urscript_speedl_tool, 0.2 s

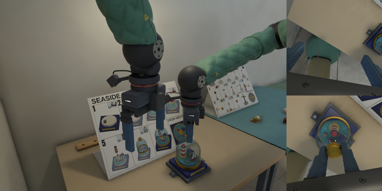R 150 355 580, 0 100 0, 17 0 99, 27. L -1 241 409, 0 100 0, 63 0 78, 110. Camera 490, -1 32 95, 100 4 0

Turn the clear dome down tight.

speedl(in_tool([-0.005, 0.002, 0.001, 0.00, 0.00, 2.04]), a=5) # right
rq_move(255) # right
speedl(in_tool([0.000, 0.000, 0.000, 0.00, 0.00, 0.00]), a=5) # left
rq_move(0) # left
